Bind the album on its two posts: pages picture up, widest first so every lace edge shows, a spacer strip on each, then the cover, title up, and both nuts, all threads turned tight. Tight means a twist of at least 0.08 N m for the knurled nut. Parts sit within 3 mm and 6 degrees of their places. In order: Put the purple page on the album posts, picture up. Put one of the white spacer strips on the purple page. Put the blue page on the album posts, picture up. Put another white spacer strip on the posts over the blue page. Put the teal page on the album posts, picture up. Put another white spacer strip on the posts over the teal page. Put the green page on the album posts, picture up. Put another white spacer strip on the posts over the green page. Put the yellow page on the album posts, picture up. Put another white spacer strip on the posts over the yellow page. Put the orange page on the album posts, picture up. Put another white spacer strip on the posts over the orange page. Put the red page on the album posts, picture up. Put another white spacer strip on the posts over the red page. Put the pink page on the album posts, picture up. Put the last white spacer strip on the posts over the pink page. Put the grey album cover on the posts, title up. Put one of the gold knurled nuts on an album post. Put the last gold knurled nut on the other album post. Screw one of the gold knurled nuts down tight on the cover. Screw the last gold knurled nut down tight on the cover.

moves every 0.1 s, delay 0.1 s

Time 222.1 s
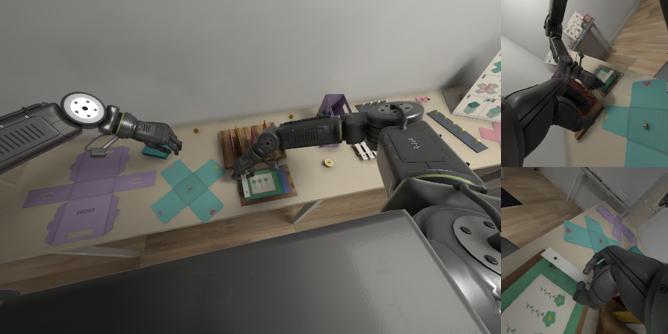C561 R494651318502600490403500478008t515525590i515553591m505538553r491536547l482535543e580576314 L441609322512599513401512497012t512473605i519449606m506448605r491466555l482467550e377558254 E488560

hold
R501501499
R501501499
hold
R500501499
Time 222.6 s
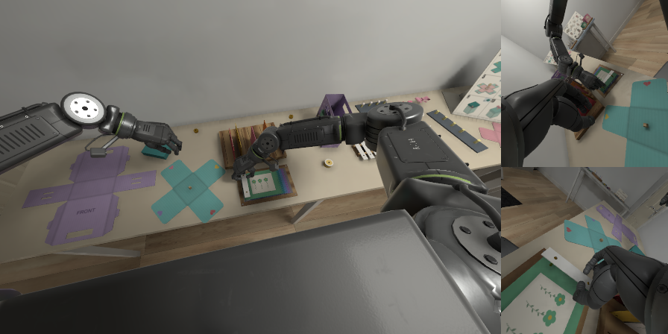C561 R494651319502600490403500478008t515525590i515553591m505538553r491536547l482535543e580577314 L441609322512599513401512497012t512473605i519449606m506448605r491466555l482467550e377558254 E488560

hold
hold
hold
R501502499
R501505499
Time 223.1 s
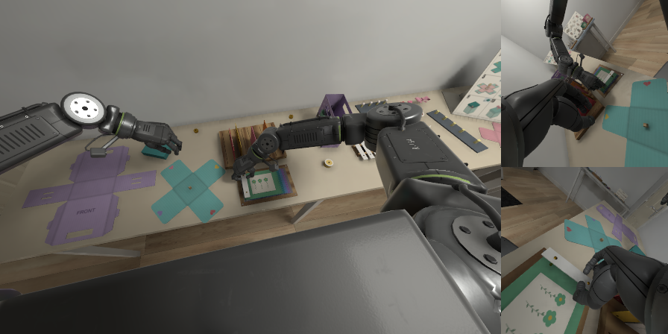C561 R494652319502600490403500478008t515525590i515553591m505538553r491536547l482535543e580577314 L441609322512599513401512497012t512473605i519449606m506448605r491466555l482467550e377558254 E488560

R501507499
R501506499
R501505499
R501505499
hold
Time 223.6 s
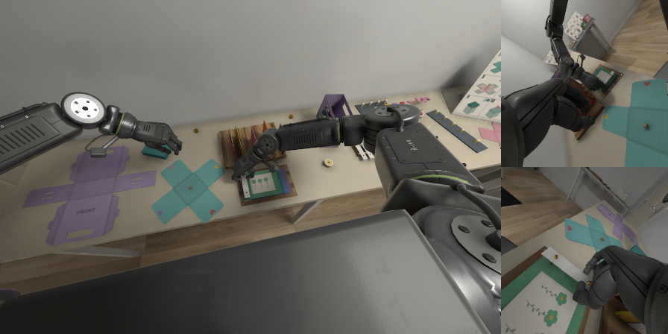C561 R494653319502600491403500477008t515525590i516553591m505538553r491536547l482535543e580578314 L441609322512599513401512497012t512473605i519449606m506448605r491466555l482467550e377559255 E488560

hold
R500500500
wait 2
R501500499
R501499499
hold
R500500499
hold
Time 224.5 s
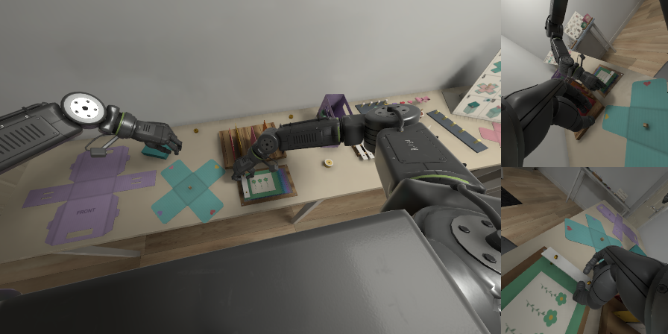C561 R494653319502600490403500477008t515524590i516553591m505538553r491536547l482535543e580578313 L441609322512599513401512497012t512473605i519449606m506448605r491466555l482467550e377558254 E488560

hold
R501501499t500504498i500496498
R501504498t501500500i500499500
R501505498t500499500i500501500
Rt500498500i500502500
Rt499497500i500503500
Rt499495500i499506500m500499504r500498502l500500502
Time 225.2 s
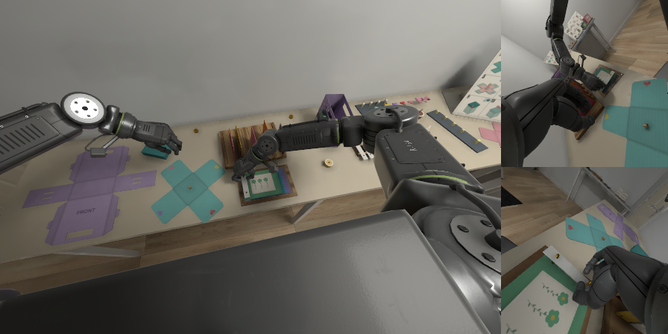C561 R494654318502600490403500477009t515524590i515553591m505538553r491536547l482535543e579578313 L441609322512599513401512497012t512473605i519449606m506448605r491466555l482467550e377558254 E488560

Rm500500505r500498505l500499503
Rm500500505r500499504l501497504
Rm500500505r500500503l501498504
Rm500499504l500500503
Rr500500502l500500502
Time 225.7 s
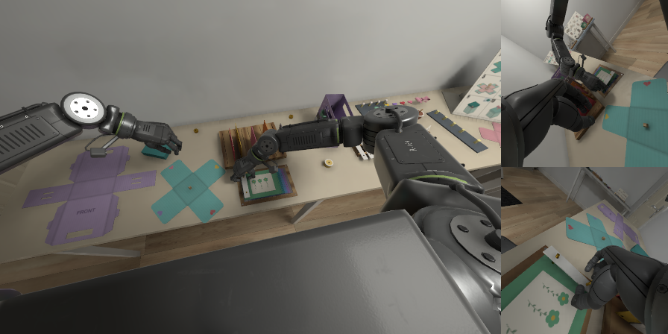C561 R494654318502600490403500477017t514519590i514559591m505537559r491534551l482533547e579578313 L441609322512599513401512497012t512473605i519449606m506448605r491466555l482467550e377558254 E488560

R501500499m500500502
R501499499r500500502l501500501
R501495499r500500502l501500501
R500489499
R500483499l500500501
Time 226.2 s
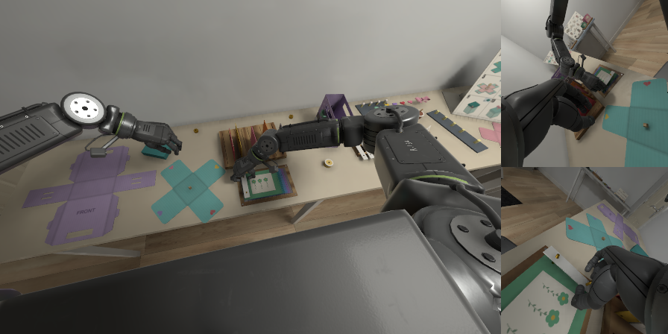C561 R494653318502600490403500478017t514519590i514559591m505537562r491534554l482533550e580578313 L441609322512599513401512497012t512473605i519449606m506448605r491466555l482467550e377558254 E488560

R498480502501500500500r500500501
R493479508502501500500
R489481513503501501500
R487486514504502501500
R489492511
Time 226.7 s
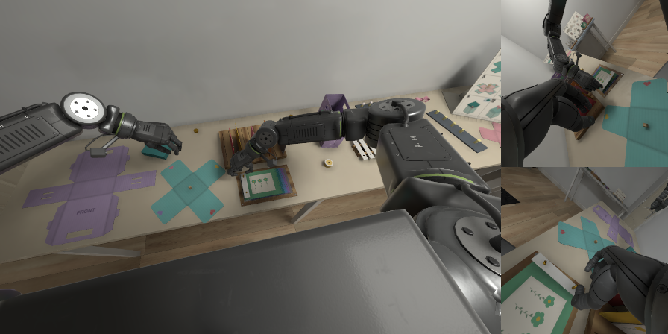C561 R491646321502600493402500478017t514519590i514559591m505537562r491534555l482533550e580575314 L441609322512599513401512497012t512473605i519449606m506448605r491466555l482467550e377558254 E488560

hold
hold
R500499500
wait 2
Rt500500501i499501502
Rt500496507i499507509m499501510r500500503l500500501
Rt500485513i500518513m498512529r500501521l501497511
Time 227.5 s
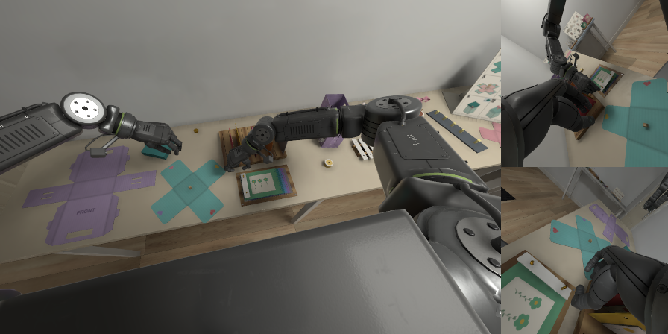C561 R489644324501600495402500480017t514519591i514560592m505537563r491534555l482533550e577574315 L441609322512599513401512497012t512473605i519449606m506448605r491466555l482467550e377558254 E488560

Rt499476512i502523511m498531540r498522543l499508531
Rt500475506i503519505m499548532r497550543l495535539
Rt499484501i504510501m500537516r497551526l493553526
Rt499493499i503505499m500522502r500537505
Rm500512499r501516498l499524496
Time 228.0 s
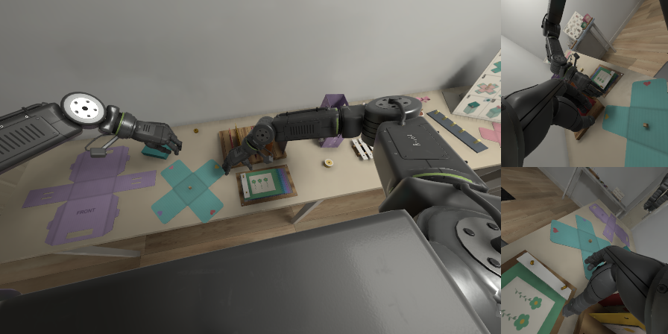C561 R489644324501600495402500480081t514490604i517587605m503581606r488579604l477571592e577574315 L441609322512599513401512497012t512473605i519449606m506448605r491466555l482467550e377558254 E488560

Rl500510495
Rm500505500l500506497
Ri500502499r500501500l500504498
Rt500509501i500496500m500495500r500495500l500495502
Ri500496500r500495500l500496502
